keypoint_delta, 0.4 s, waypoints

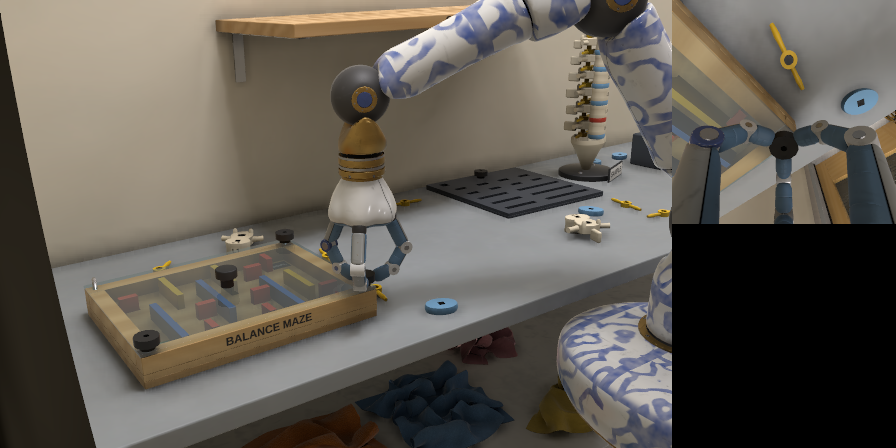R 26 383 898, 0 100 0, 78 0 -63, 24, tips 0 -20 131, 17 10 131, -18 10 131. Base. Camera 433, -1 32 95, 100 3 0

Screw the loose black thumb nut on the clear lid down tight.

R501501501522499499474499500t500505497i491494494m510494493 B500500500
